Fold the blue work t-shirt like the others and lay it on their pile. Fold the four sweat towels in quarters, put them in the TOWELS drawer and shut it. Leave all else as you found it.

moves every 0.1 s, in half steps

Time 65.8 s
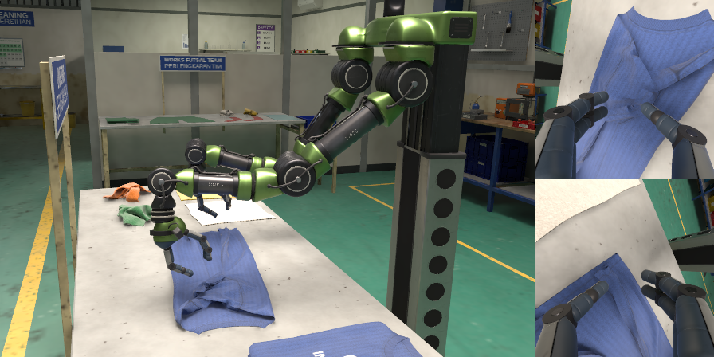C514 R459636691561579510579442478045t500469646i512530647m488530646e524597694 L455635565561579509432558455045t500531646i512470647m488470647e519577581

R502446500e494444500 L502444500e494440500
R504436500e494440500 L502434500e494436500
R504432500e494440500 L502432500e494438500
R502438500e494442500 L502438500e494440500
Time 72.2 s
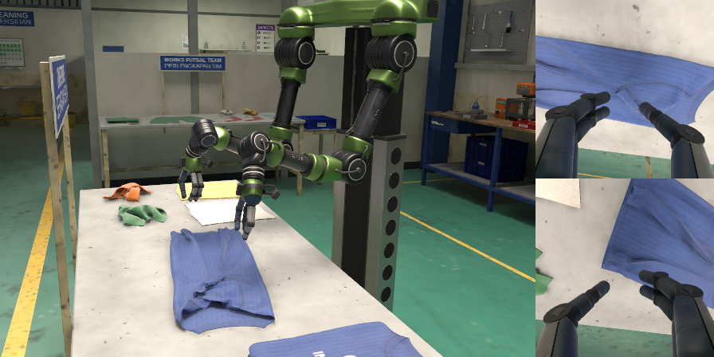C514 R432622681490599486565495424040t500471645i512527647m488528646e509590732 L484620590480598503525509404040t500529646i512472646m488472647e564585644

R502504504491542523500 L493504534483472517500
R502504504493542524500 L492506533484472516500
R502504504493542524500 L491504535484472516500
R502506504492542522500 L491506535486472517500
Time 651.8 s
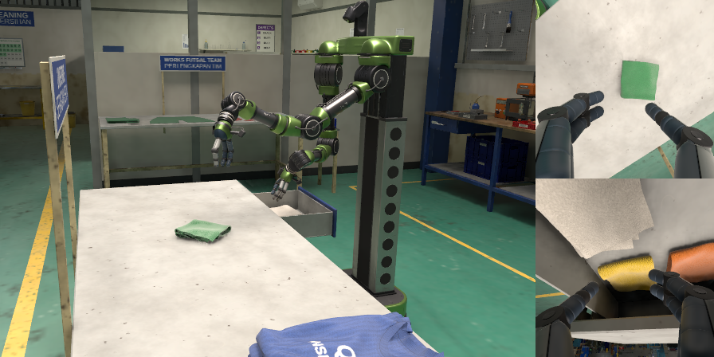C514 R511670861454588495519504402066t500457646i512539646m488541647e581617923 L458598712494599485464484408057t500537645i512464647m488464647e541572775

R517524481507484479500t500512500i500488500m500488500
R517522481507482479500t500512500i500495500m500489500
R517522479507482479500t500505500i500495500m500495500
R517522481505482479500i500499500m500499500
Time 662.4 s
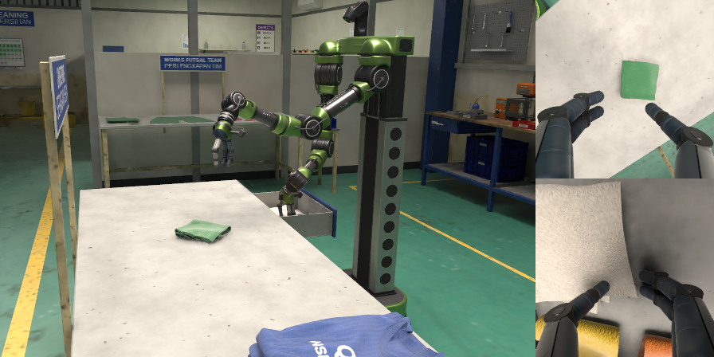C514 R523696852493599510553513416039t500471646i512527647m488527647e573617906 L458598712494599485464484408057t500537645i512464647m488464647e541572775

R496502509t500505500i500495500m500495500
R496502509t500505500i500495500m500495500
R496502509t500505500i500495500m500495500
R496502509t500505500i500495500m500495500
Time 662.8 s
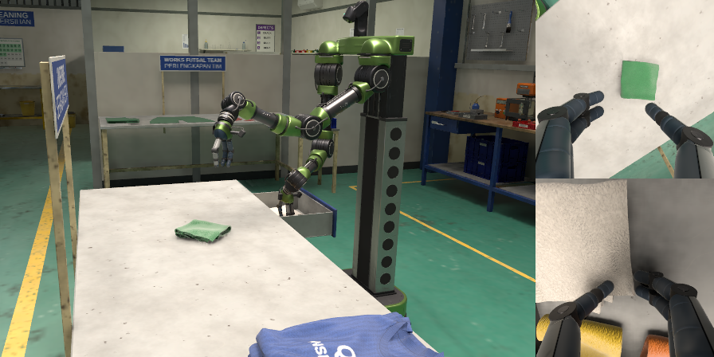C514 R522696854493599511553513416027t500477645i512520647m488521647e573617907 L458598712494599485464484408057t500537645i512464647m488464647e541572775

R498502510t500505500i500495500m500495500
R498502508t500504500i500495500m500495500
R498504508t500504500i500495500m500495500
R496504509t500504500i500495500m500495500
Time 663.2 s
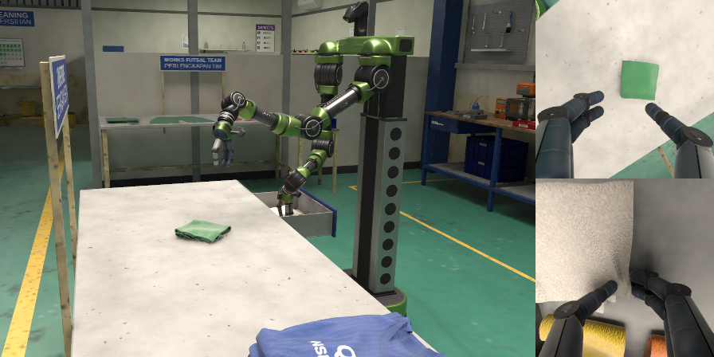C514 R522696855493599510553513416016t500482645i512515647m488515647e573617907 L458598712494599485464484408057t500537645i512464647m488464647e541572775

Rt500504501i500495500m500495500
Rt500504501i500495500m500495500
Rt500504501i500494500m500494500
R501504502t500505500i500494500m500494500
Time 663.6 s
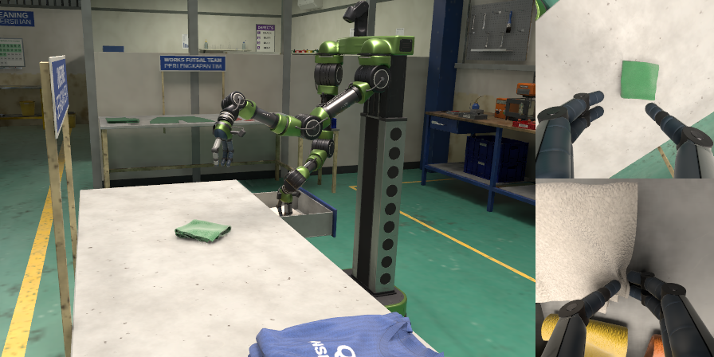C514 R521696855492599511553513416008t500486646i512511647m488511647e573617908 L458598712494599485464484408057t500537645i512464647m488464647e541572775

Rt500499500i500494500m500494500
Ri500493499m500493499
Rt500499499i500493499m500492498
Rt500501499i500496499m500495498
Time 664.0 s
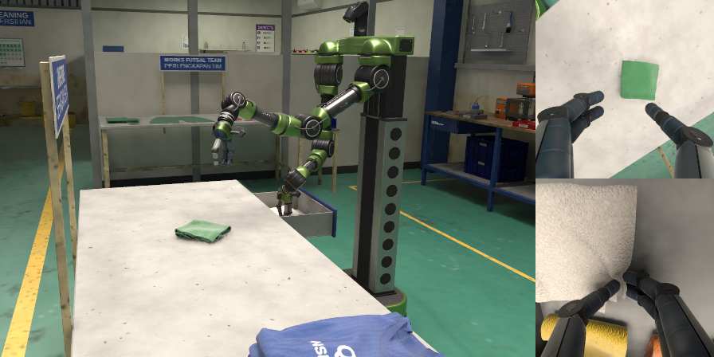C514 R521696855492599510553513416004t500484646i512505647m488505647e573617908 L458598712494599485464484408057t500537645i512464647m488464647e541572775

Rt500511496i500492496m500491496
Rt500521491i500486492m500485492
Rt500527486i500481489m500480489
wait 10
R501498502
R501494504
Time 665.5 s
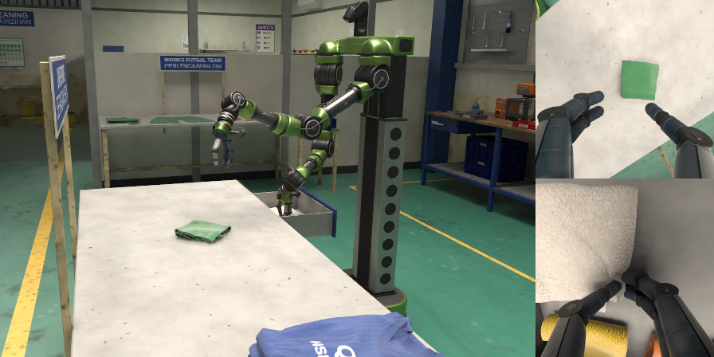C514 R521696855493599510553513416000t500487645i512504646m488503646e573617908 L458598712494599485464484408057t500537645i512464647m488464647e541572775

R501488506
R501482506
R500476508
R498474510
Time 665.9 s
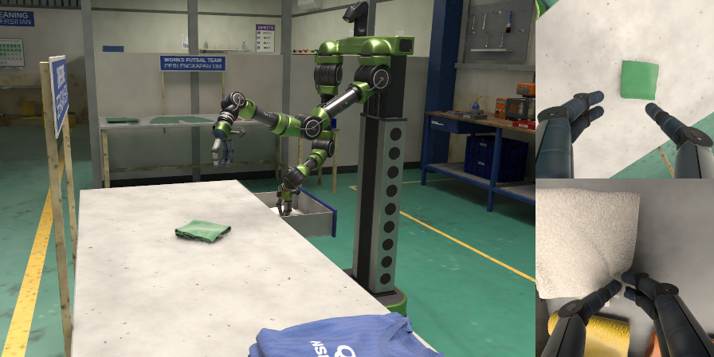C514 R521693856493599510553512416000t500487645i512504646m488503646e574617909 L458598712494599485464484408057t500537645i512464647m488464647e541572775

R497472512499500498500
R495472511497502497500
R494470515495504497500
R492470517495506497500
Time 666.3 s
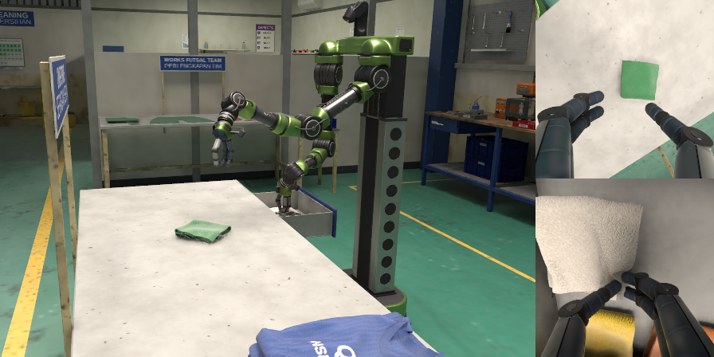C514 R520688858495600508552510415000t500487645i512504646m488503646e575617912 L458598712494599485464484408057t500537645i512464647m488464647e541572775

R491470519493506496500
R489470520493506496500
R489470522493506496500
R489470522493506496500
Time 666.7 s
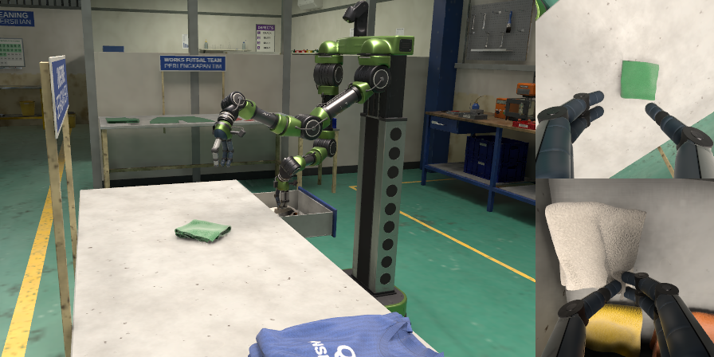C514 R518683861497600504549505413000t500487645i512504646m488503646e577618914 L458598712494599485464484408057t500537645i512464647m488464647e541572775

R489472522493508496500
R488472524493508496500
R488472524
R488472524498506500500
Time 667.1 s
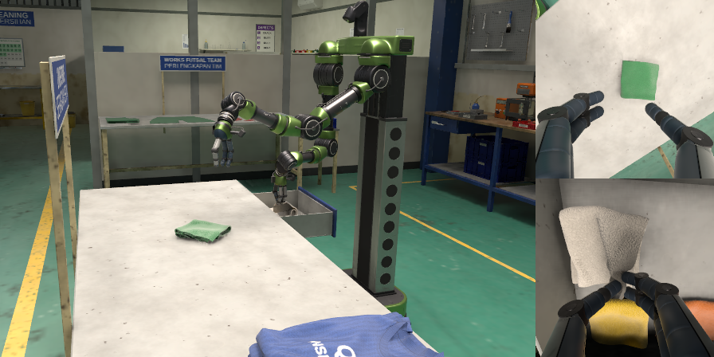C514 R516678865499600500546500411000t500487644i512504646m488503646e578618917 L458598712494599485464484408057t500537645i512464647m488464647e541572775

R488472524500506500500
R488472526500508500500
R488472526500508500500
R488474526500508500500
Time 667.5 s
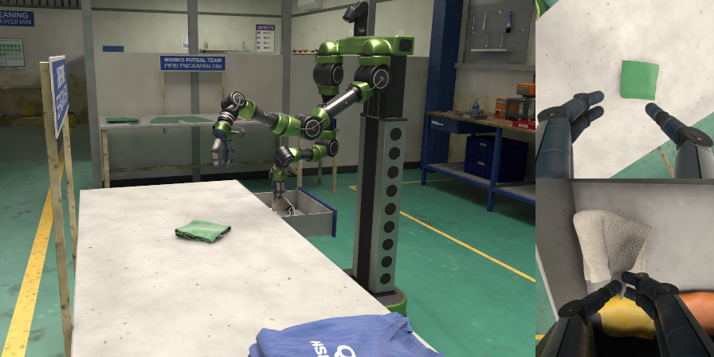C514 R514673869500600500542500409000t500487644i512504646m488503646e579618918 L458598712494599485464484408057t500537645i512464647m488464647e541572775

R488476526500506500500
R488478524500506500500
R491480520
R494484515
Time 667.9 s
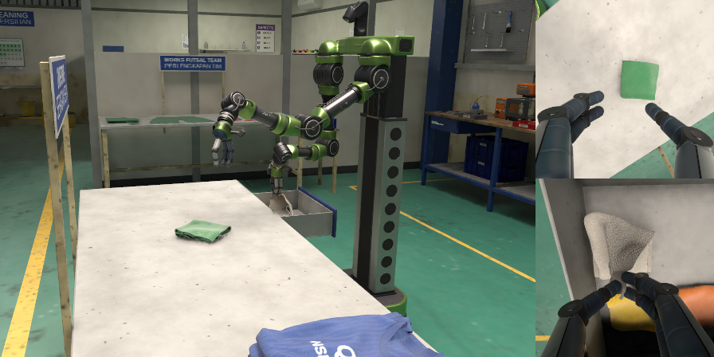C514 R511670873500600500539500408000t500487644i512504646m488503646e580618918 L458598712494599485464484408057t500537645i512464647m488464647e541572775

R498490510500502500500
hold
hold
hold
R501496506
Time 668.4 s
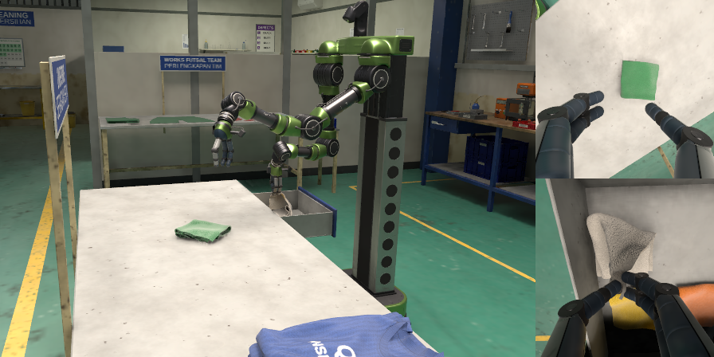C514 R511669874500600500539500408000t500487644i512504646m488503646e580618918 L458598712494599485464484408057t500537645i512464647m488464647e541572775

R499492514500502500500
R499488522
R498484526500504500500
R497484528
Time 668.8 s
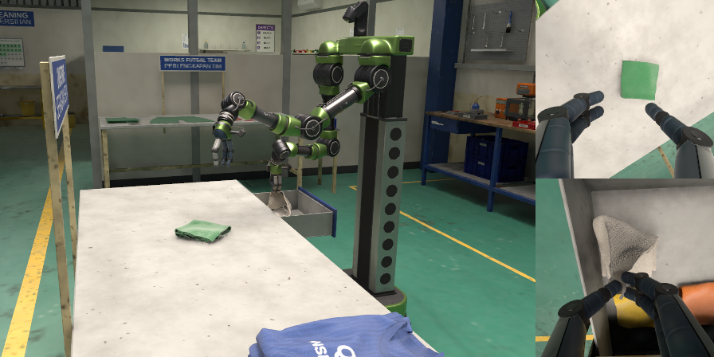C514 R511667877500600500537500407000t500487644i512504646m488503646e581618919 L458598712494599485464484408057t500537645i512464647m488464647e541572775

R497484530500504500500
R499486531
R499488531500504500500
R498490533
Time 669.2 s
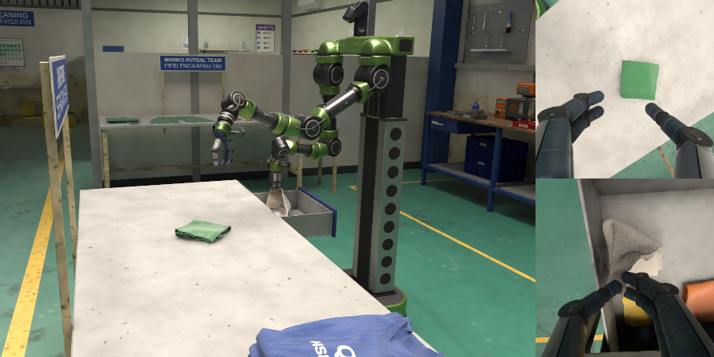C514 R510665882500600500536500407000t500487644i512504646m488503646e583617920 L458598712494599485464484408057t500537645i512464647m488464647e541572775

R498490533501504502500
R500492533502504500500
R500494533500504500500
R499496529500504500500
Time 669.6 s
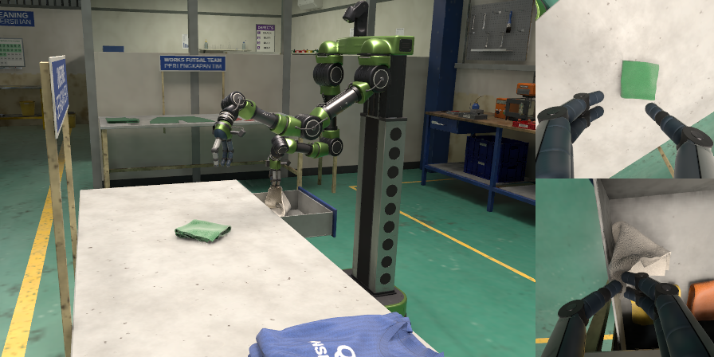C514 R510663888500600500534500406000t500487644i512504646m488503646e585617922 L458598712494599485464484408057t500537645i512464647m488464647e541572775

R500496525500504500500
hold
hold
hold
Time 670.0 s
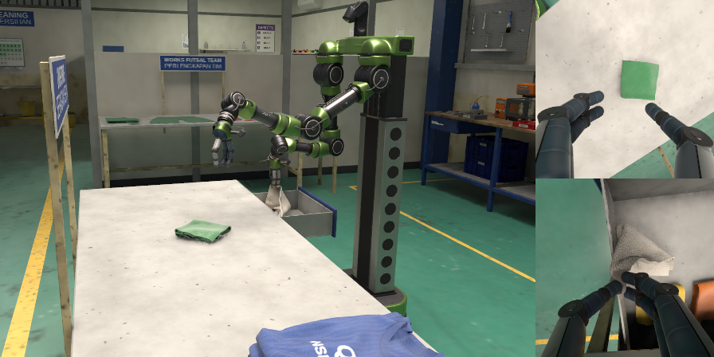C514 R510663890500600500532500405000t500487644i512504646m488503646e586617922 L458598712494599485464484408057t500537645i512464647m488464647e541572775

R501500502
hold
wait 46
R507500498
R512502493
